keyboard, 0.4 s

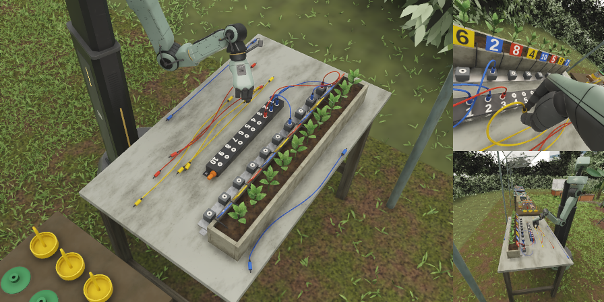R 84 1348 1388, 4 100 7, 16 6 -99, 0, tips 20 45 148, 21 72 150, 8 53 77, -13 51 69. Base. Camera 2270, 0 77 63, 100 0 0

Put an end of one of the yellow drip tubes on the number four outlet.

> d15 f4 s31 i1 e23 l13 thumb 0 6 -2 index 1 -6 -2 ring 0 0 -1
